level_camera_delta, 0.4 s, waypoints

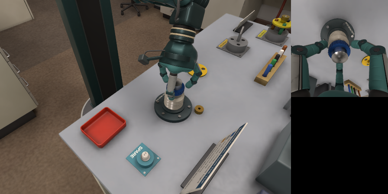R 82 413 414, 3 100 7, 36 -7 93, 63, tips 0 -40 152, 34 20 153, -34 20 153. Base. Camera 516, -2 74 67, 100 2 0

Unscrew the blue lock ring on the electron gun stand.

R500501498499602501501t500499500i500500500m499501500 B500500500
